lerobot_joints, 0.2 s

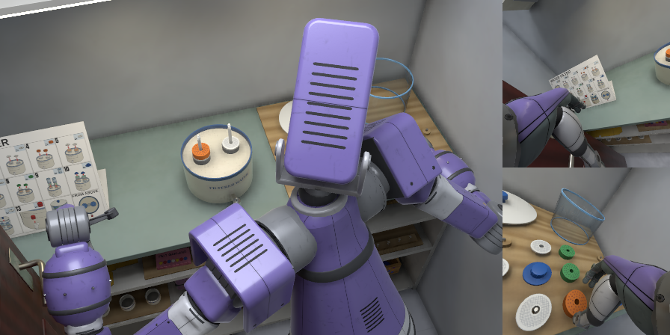R joints -35 32 39 123 18 -65 58, 192 -524 63, -1 0 -100, 50 -87 0, 56, tips 15 11 125, 24 82 125, 6 82 125, -10 40 66. L joints 21 60 24 127 63 -96 21, 392 376 312, 0 0 -100, -100 0 0, 96, tips 15 12 123, 21 -106 124, 4 -106 125, -13 -107 122. Torso joints 498. Base. Camera -337 417 1307, 51 -36 -78, -61 -80 -3
{"right_j1.pos": -35.2, "right_j2.pos": 31.8, "right_j3.pos": 39.1, "right_j4.pos": 122.8, "right_j5.pos": 17.7, "right_j6.pos": -65.1, "right_j7.pos": 58.2, "right_grip.pos": 59, "right_thumb_x.pos": 14.6, "right_thumb_y.pos": 11.1, "right_thumb_z.pos": 124.5, "right_index_x.pos": 23.8, "right_index_y.pos": 82.3, "right_index_z.pos": 125.2, "right_middle_x.pos": 6.4, "right_middle_y.pos": 82.4, "right_middle_z.pos": 125.3, "right_ring_x.pos": -10.0, "right_ring_y.pos": 40.4, "right_ring_z.pos": 65.8, "left_j1.pos": 20.9, "left_j2.pos": 60.3, "left_j3.pos": 24.4, "left_j4.pos": 126.8, "left_j5.pos": 63.2, "left_j6.pos": -95.5, "left_j7.pos": 21.0, "left_grip.pos": 100, "left_thumb_x.pos": 15.0, "left_thumb_y.pos": 12.0, "left_thumb_z.pos": 123.1, "left_index_x.pos": 21.1, "left_index_y.pos": -105.6, "left_index_z.pos": 124.2, "left_middle_x.pos": 4.0, "left_middle_y.pos": -106.2, "left_middle_z.pos": 125.3, "left_ring_x.pos": -12.6, "left_ring_y.pos": -106.9, "left_ring_z.pos": 121.5, "t1.pos": 497.6, "forward.pos": 0.0, "left.pos": 0.0, "turn_left.pos": 0.0}

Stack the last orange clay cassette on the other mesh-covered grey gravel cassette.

{"right_j1.pos": -34.0, "right_j2.pos": 30.8, "right_j3.pos": 37.2, "right_j4.pos": 120.4, "right_j5.pos": 16.3, "right_j6.pos": -62.5, "right_j7.pos": 58.1, "right_grip.pos": 59, "right_thumb_x.pos": 14.7, "right_thumb_y.pos": 11.0, "right_thumb_z.pos": 124.5, "right_index_x.pos": 23.8, "right_index_y.pos": 82.4, "right_index_z.pos": 125.2, "right_middle_x.pos": 6.4, "right_middle_y.pos": 82.6, "right_middle_z.pos": 125.4, "right_ring_x.pos": -10.0, "right_ring_y.pos": 40.3, "right_ring_z.pos": 65.5, "left_j1.pos": 20.9, "left_j2.pos": 60.3, "left_j3.pos": 24.4, "left_j4.pos": 126.8, "left_j5.pos": 63.2, "left_j6.pos": -95.5, "left_j7.pos": 21.0, "left_grip.pos": 100, "left_thumb_x.pos": 15.0, "left_thumb_y.pos": 12.0, "left_thumb_z.pos": 123.1, "left_index_x.pos": 21.1, "left_index_y.pos": -105.6, "left_index_z.pos": 124.2, "left_middle_x.pos": 4.0, "left_middle_y.pos": -106.2, "left_middle_z.pos": 125.3, "left_ring_x.pos": -12.6, "left_ring_y.pos": -106.9, "left_ring_z.pos": 121.5, "t1.pos": 497.5, "forward.pos": 0.0, "left.pos": 0.0, "turn_left.pos": 0.0}
